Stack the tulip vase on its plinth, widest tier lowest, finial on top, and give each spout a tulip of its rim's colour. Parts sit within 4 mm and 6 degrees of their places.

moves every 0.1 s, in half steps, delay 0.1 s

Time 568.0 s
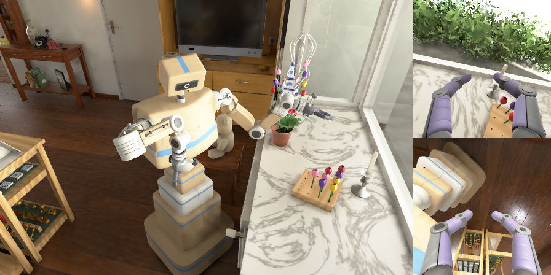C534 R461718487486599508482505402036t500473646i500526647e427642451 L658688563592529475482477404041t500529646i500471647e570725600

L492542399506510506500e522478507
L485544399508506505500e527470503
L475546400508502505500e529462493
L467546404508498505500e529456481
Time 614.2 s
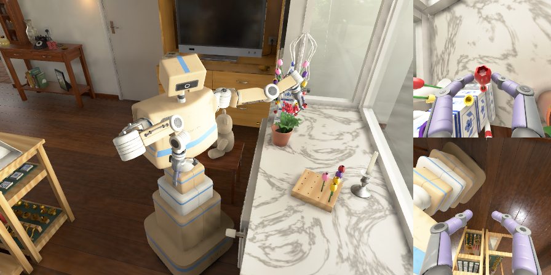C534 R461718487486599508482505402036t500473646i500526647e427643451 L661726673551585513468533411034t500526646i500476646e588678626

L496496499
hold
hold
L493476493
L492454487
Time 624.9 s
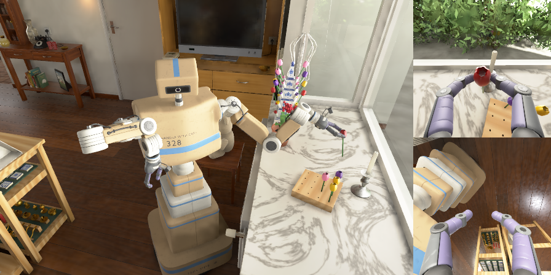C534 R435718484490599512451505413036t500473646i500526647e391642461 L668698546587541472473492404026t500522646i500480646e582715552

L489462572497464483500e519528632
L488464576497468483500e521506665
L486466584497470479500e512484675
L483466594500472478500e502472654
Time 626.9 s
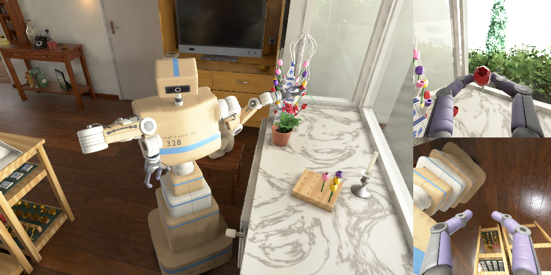C534 R435718484489599512451505413036t500473646i500526647e391642461 L638678639596485525524493403026t500522646i500480646e534733624

L418512580499498502500
L416518577497496505500
L417528575495492508500
L423538574495488511500t500489496i500514496
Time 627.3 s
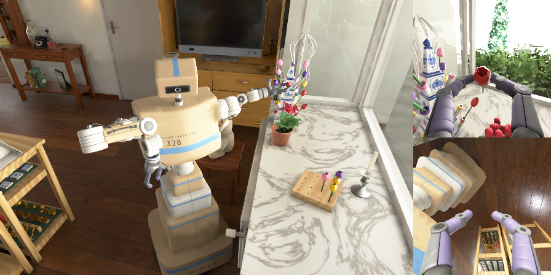C534 R435718484489599512451505413036t500473646i500526647e392642461 L621681656596486526525493403026t500522646i500480646e514728628

L431550569493480514500
L440560566492474516500
L453568560491470518500
L467574555490468519500
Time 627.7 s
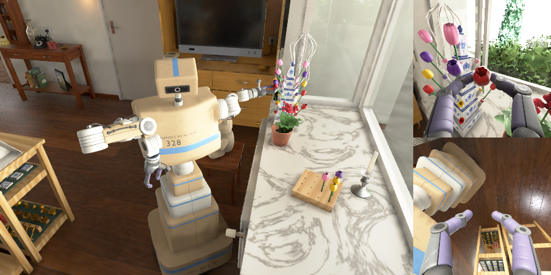C534 R435718484490599512451505413036t500473646i500526647e392642461 L606692671592497539538491408026t500521646i500479646e501726625

L480574545491470518500
L492570538490474515500
L500560529492482512500
L505542518496490507500
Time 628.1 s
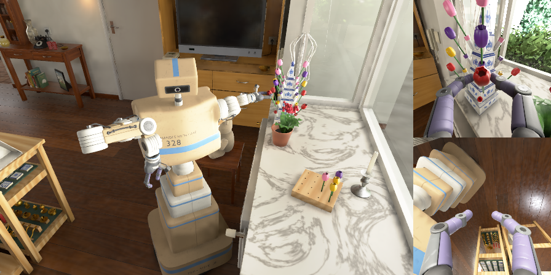C534 R435718484490599512451505413036t500473646i500526647e392642461 L601708681582511557558491419026t500521646i500479646e501730620

L505526511499494502500
L504510505
L502502501
L499498502
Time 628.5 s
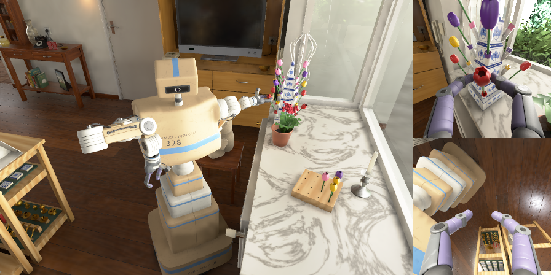C534 R435718484490599512451505413036t500473646i500526647e392642461 L602715684578514560562492422026t500521646i500479646e504733617

hold
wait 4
L499498502
L502500501
hold
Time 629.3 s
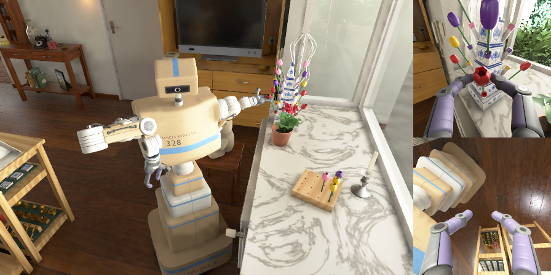C534 R435718484490599512451505413036t500473646i500526647e392642461 L602715684578514561562492422026t500521646i500479646e505733617

hold
hold
L505508503499500502500
L513520506497500501500
L514526507
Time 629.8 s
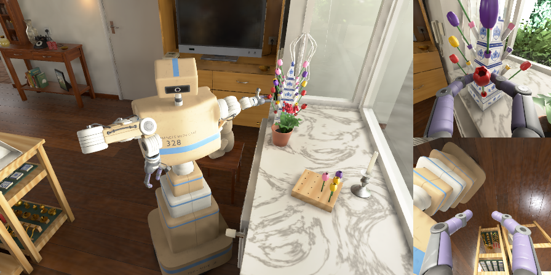C534 R435718484490599512451505413036t500473646i500526647e392642461 L603716684578515560562492422026t500521646i500479646e505734617

L512526508
L511528509
L511526509
L512526508
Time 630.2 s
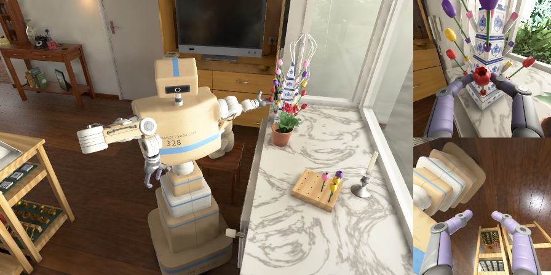C534 R435718484490599512451505413036t500473646i500526647e392642461 L606722685578515560562491422026t500521646i500479646e508736615

L512524508
hold
L501502503
hold
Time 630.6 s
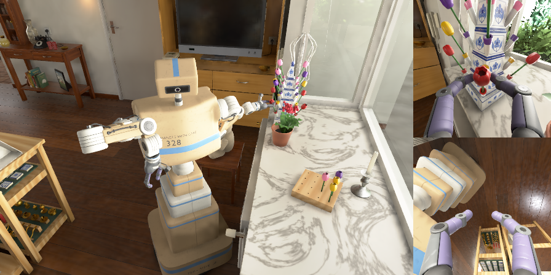C534 R435718484490599512451505413036t500473646i500526647e392642461 L609726687578515560562491422026t500521645i500479646e511737614

hold
Lt500495498i500508498
Lt500501500i500501500
Lt500502500i500498500
Lt500504500i500496500
Lt500506500i500493500
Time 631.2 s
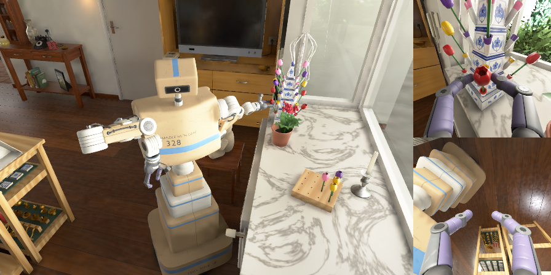C534 R435718484490599512451505413036t500473646i500526647e392642461 L609726687578515560562491422028t500523646i500478646e511737614

Li500493500
Li500496500
Li500498500
hold
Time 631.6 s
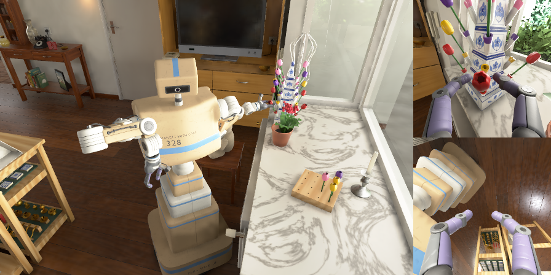C534 R435718484490599512451505413036t500473646i500526647e392642461 L609727687578515560562491422041t500529646i500471646e511737614

hold
L482484491
L468472479
L465464477501498498500
L470464480504496498500e482502483
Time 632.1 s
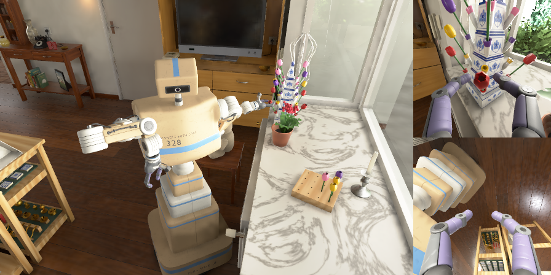C534 R435718484490599512451505413036t500473646i500526647e392642461 L605723684578515561562491422041t500529646i500471646e508737613

L479452481508492491500e499512473
L486440481514488485500e515522462
L493428481519484482500e538532453
L495418478523482479500e559536443
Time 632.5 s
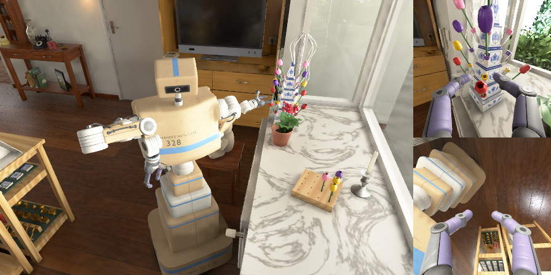C534 R435718484490599512451505413036t500473646i500526647e392642460 L601712680575505566567492426041t500529646i500471646e507739608

L498414477528480480500e577536438
L500412474529480481500
L507414471529480481500
L512412467529480481500
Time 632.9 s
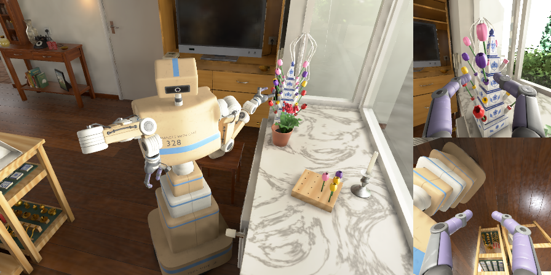C534 R435718484490599512451505413036t500473646i500526647e392642460 L601694674564482574575496434041t500529646i500471646e521746597

L519408460533482483500
L526410453533486486500
L536418445531490489500
L546426437527496492500
